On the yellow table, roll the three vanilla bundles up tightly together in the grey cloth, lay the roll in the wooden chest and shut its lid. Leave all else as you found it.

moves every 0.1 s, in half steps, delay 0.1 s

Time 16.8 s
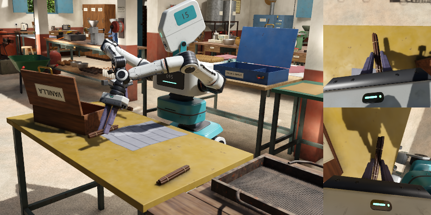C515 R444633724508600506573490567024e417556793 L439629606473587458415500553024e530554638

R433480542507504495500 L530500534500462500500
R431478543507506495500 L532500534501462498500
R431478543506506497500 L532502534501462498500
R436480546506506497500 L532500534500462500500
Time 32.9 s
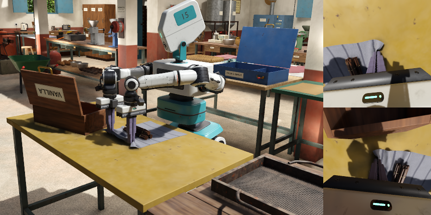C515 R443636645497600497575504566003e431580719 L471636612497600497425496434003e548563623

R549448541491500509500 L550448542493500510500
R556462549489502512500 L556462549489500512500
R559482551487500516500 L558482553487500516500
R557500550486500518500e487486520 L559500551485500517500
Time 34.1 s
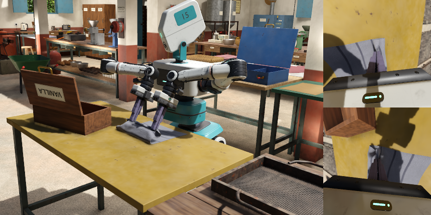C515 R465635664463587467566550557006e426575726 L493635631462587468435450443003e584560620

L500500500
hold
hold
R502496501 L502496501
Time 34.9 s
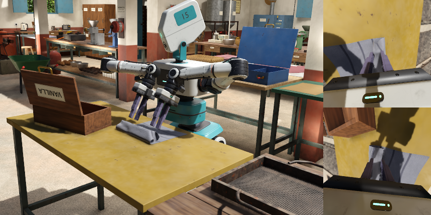C515 R467629666465589470567546558029e427570726 L496629634465589470433454442028e587557622

R542504537522500475500e498510499 L542502537522500475500
R542504537522500475500 L542504537523500473500
R544504536522500475500 L542506536523500473500
R545506539522500475500 L543506538522500475500
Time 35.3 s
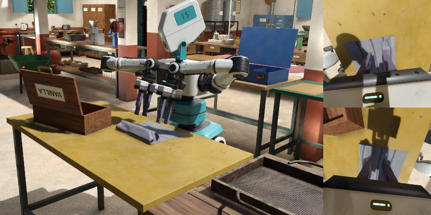C515 R477629674482597484573524564041e427572726 L505629642482597485427476436040e585556622

R549512544522500475500 L549510544521500477500
R556518549520500479500 L556518549518500478500
R555526546512500486500 L554526548512500486500
R545530539 L545530539505500494500e515504501
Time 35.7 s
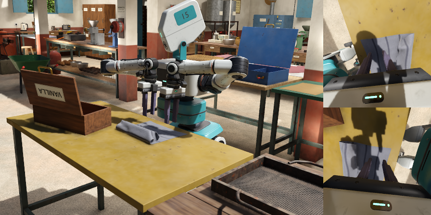C515 R490633685500600499575501566041e427578725 L518633653499600499425499434040e586558622

R526520525 L527520523
hold
L500500500
L500500500
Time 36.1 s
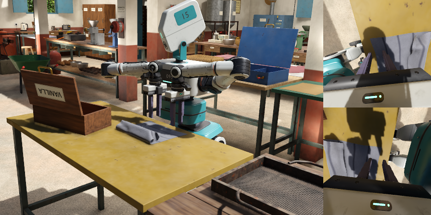C515 R493636688500600499575500566041e427579724 L521636656500600500425500434040e587558622

R500504500 L500504500
R499526497502500501500 L502526501
R497550496 L504550502
R497548496 L502548501
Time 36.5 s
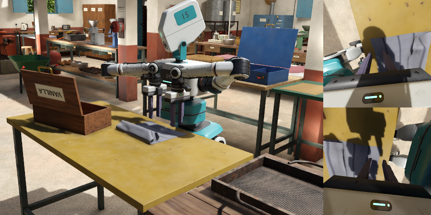C515 R493639688500600500575500566041e427582723 L521639656500600500425500434040e586560621

R496534498500500500489 L500534500500500500490
R495516497 L494516495
R490506493500500500479 L490506493500500500480
R489504490 L489504490
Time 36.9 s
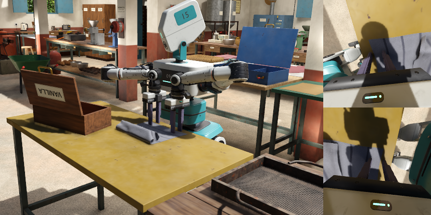C515 R492645687500600500576500566022e427584724 L521645655500600500425500434021e585562620

R490504493501500498490 L491504491500500500490
R488504492 L491504491
R490504493500500500495 L492504494500500500495
R490504493500500500495 L493504492500500500495
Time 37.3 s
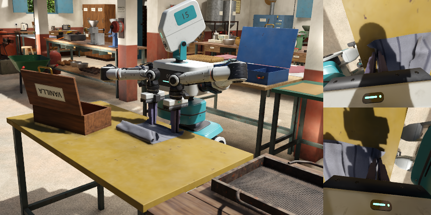C515 R490645685500600500575500566003e426585725 L519645654500600500425500434003e584562620

R492504494 L495504493
L496504495
hold
hold
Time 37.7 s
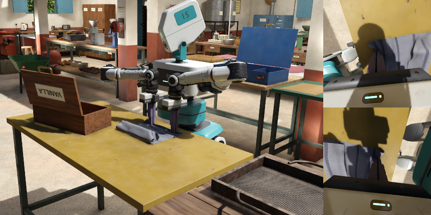C515 R489645684501600500575500566003e425585725 L518645653500600500425500434003e583562620

R488480492 L491478491
R479454484 L481452481
R474436480 L475434478
R473432477 L473428475e492470512
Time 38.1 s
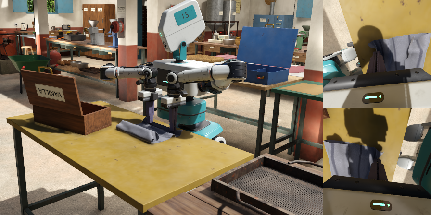C515 R486639682501600500575499566003e425581726 L515638650500600500425500434003e583559621

R466434469e503452506 L465432468e486470511
R459442465e505440512 L458440463
R453450460e507452508 L451450459
R451458456 L449458455
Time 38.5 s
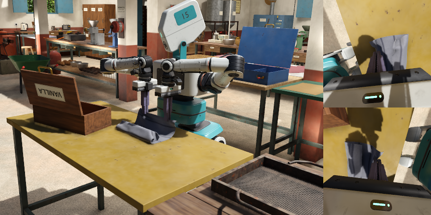C515 R477624674501600500575499566003e426570728 L505623642500600500425500434003e578554623

R446470452 L444468451
R443480450 L442480447
R439494448 L438496445
R442508447 L440510446
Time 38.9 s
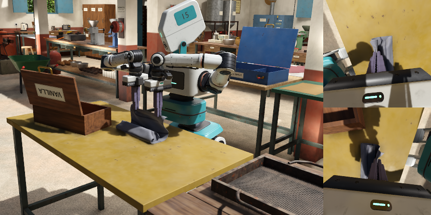C515 R464619663501600500575499566003e427570726 L493618631500600500425500434003e567553623

R444522448 L442522447
R446534452 L445534449
R453550460499500502500e506516489 L452550457
R463560467e503522490 L461562466
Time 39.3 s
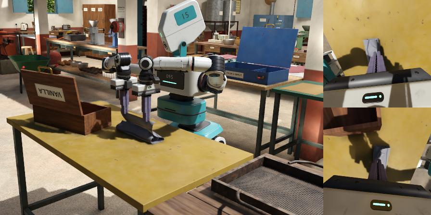C515 R454624654501600501575499566003e429573723 L482624621500600500425501434003e556558623

R477564479 L474566475
R488566489 L485566485
R496560495 L494560495
R500548500499500502525 L500550500500500500525
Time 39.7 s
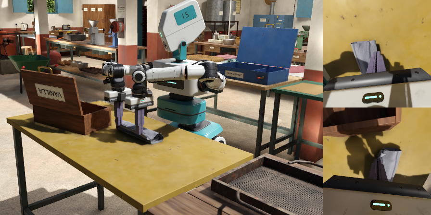C515 R449640650501600501575499566003e429580721 L477639617500600500425500434003e551564621

R500528500 L502528501
R500510500 L500508500
hold
hold
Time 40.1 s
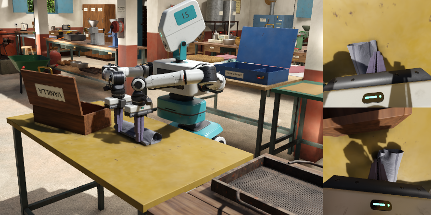C515 R449643650500600500575500566021e429582722 L477643617500600500425500434013e551566621

hold
R500494500 L500494500
R500468500 L500468500
R502442505 L506440501e512468508
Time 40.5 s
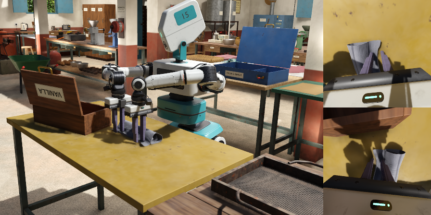C515 R449642650500600500575500566028e429581722 L477642617500600500425500434028e551565621

R511438531 L535436507
R519450559500500500540e472470542 L565452513500500500540
R522470570500500500540 L577474517500500500540
R521488565501500498540 L570490516500500500540
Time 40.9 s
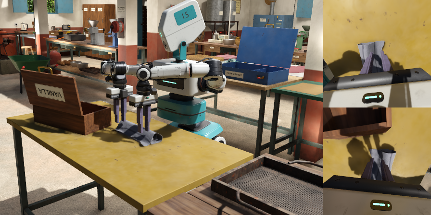C515 R452630658500600500575501566028e424575729 L486630619500600500425500434028e564559621

R513498540501500498540 L543498509501500498540
R503502515503500499540 L514502503501500498540
R499502502503500499529 L500502500501500498532
hold
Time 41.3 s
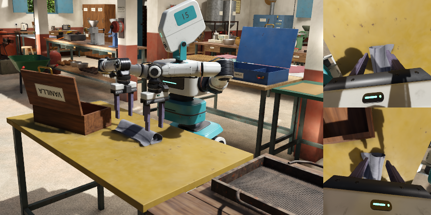C515 R454630666500600500575500566068e422575732 L494630621500600500425500434068e569559620

hold
hold
L500500500
hold
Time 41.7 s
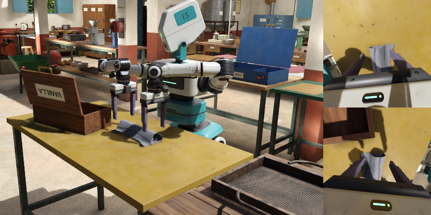C515 R454630666500600500575500566096e422575732 L494630621500600500425500434096e569559620

hold
R500524500 L502524501
R503548499500498500500 L501548503500498500500
R501560498 L501562503
R498558499500498500492 L502558501500498500492
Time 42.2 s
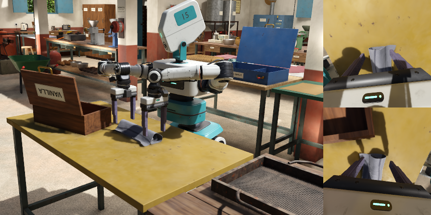C515 R454638665500600500575500567096e421580732 L494638621500600500425500434096e569563619

R499546502 L502546501e500510496
R500528500 L500528500
R500512500 L499512502
hold
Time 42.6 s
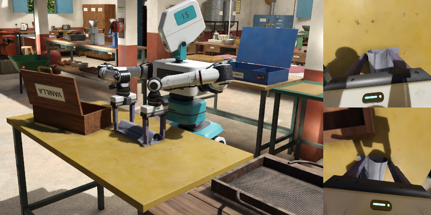C515 R454645665500600500574500567088e420583732 L494645621500600500426500433088e568564618

hold
R500502500500500500460 L500502500500500500460
R500502500500500500460 L500500500500500500460
R500502500500500500490 L500500500500500500460
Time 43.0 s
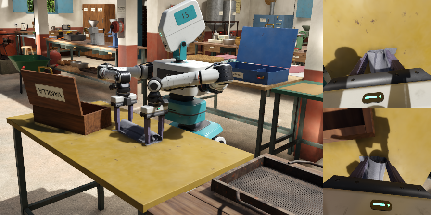C515 R454645665500600500574500567048e420583732 L494645621500600500426500433038e568564618

R502502501500500500490 L501502498500500500490
R502502501500500500490 L501502498500500500490
R500502500501500498490 L502500501500500500490
R500500500501500498490 L502500501500500500490
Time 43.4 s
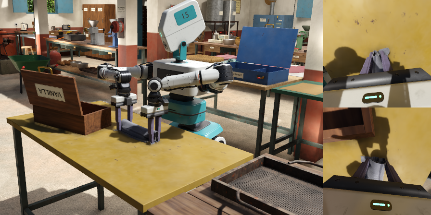C515 R454645665500600500574500567045e420583732 L494645621500600500426499433027e568564618

R500502500500500500490
R500502500500500500490 L498500499500500500490
R499502502500500500490 L500502500501500498490
R500502500500500500490 L500502500501500498491
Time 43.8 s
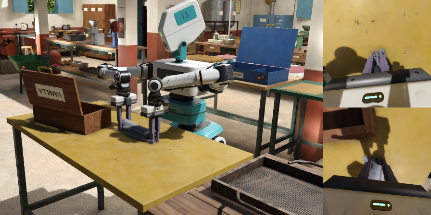C515 R454645665500600500574501567029e420584732 L494645621500600500426500433027e568564618

R502502501501500498490 L500500500500500500491
R500502500501500498490 L500502500500500500490
R500502500500500500490 L501502498500500500495
hold
